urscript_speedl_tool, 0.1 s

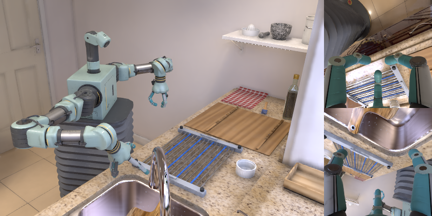R -109 747 1062, 37 81 46, -78 0 62, 142, tips 0 -82 147, 71 41 147, -71 41 147. L 9 748 1643, 3 100 -4, 55 2 84, 34, tips 0 25 133, 22 -13 133, -21 -12 132. Base. Camera 1128, 1 42 91, 100 -2 0

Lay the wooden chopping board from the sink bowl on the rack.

speedl(in_tool([0.000, 0.000, 0.000, 0.00, 0.00, 0.00]), a=5) # right
rq_move(0) # right
set_thumb([0.000, 0.000, 0.000]) # right
set_index([0.000, 0.000, 0.000]) # right
set_middle([0.000, 0.000, 0.000]) # right
speedl(in_tool([0.000, 0.000, 0.000, 0.00, 0.00, 0.00]), a=5) # left
rq_move(194) # left
set_thumb([0.000, 0.000, 0.000]) # left
set_index([0.000, 0.000, 0.000]) # left
set_middle([0.000, 0.000, 0.000]) # left
set_base([-0.001, 0.000, 0.09])
